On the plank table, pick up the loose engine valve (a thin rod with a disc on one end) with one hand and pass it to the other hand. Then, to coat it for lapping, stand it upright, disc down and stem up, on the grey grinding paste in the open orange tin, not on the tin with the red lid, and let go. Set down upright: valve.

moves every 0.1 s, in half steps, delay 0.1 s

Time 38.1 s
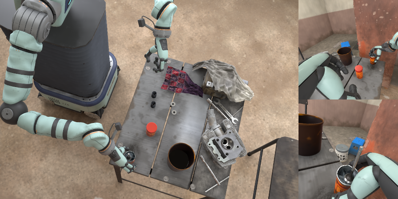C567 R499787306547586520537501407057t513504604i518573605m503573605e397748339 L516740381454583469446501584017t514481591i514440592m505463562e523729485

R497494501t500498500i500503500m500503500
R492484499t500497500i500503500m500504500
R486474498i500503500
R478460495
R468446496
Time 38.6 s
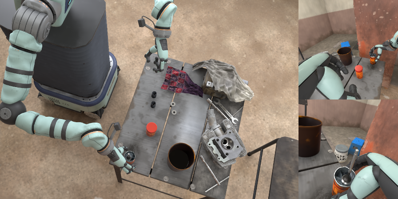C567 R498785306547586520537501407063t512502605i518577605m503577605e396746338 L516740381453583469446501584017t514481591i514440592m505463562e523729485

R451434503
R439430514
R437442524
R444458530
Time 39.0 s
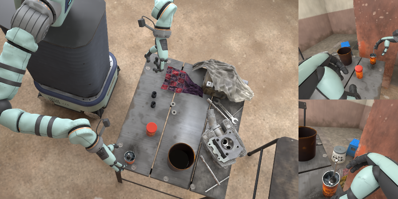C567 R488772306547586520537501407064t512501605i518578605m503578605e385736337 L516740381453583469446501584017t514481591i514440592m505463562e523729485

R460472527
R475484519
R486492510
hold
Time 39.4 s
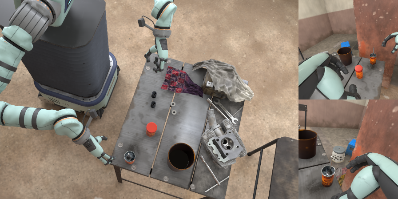C567 R479766311547586520537501407064t512501605i518578605m503578605e376732340 L516740381453583469446501584017t514481591i514440592m505463562e523729485

hold
hold
hold
hold
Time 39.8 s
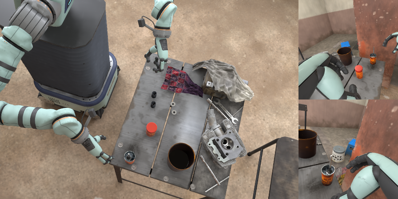C567 R478766311547586520537501407064t512501605i518578605m503578605e376732341 L516740381453583469446501584017t514481591i514440592m505463562e523729485

hold
hold
hold
hold
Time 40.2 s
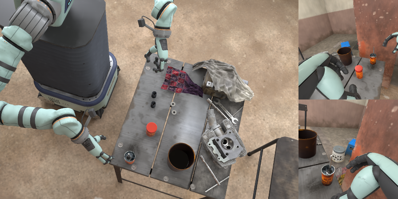C567 R478766311547586520537501407064t512501605i518578605m503578605e376732341 L516740381454583469446501584017t514481591i514440592m505463562e523729485

done
